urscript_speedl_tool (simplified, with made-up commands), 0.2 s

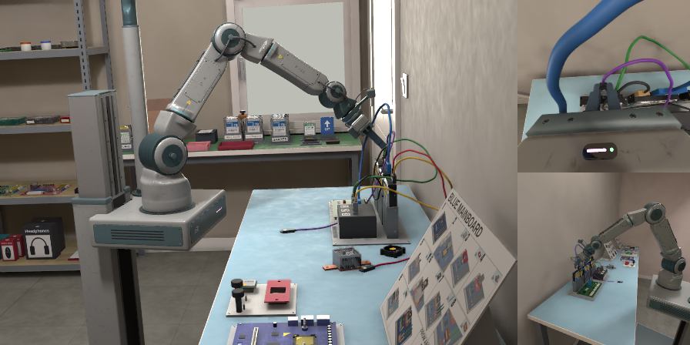R 364 369 1956, 68 73 -7, -7 -4 -100, 11. Base. Camera 571, -1 22 98, 100 5 0

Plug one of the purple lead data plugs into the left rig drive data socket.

speedl(in_tool([-0.025, 0.002, -0.013, 0.00, 0.00, 0.00]), a=5)
rq_move(255)
set_base([0.000, 0.000, 0.00])
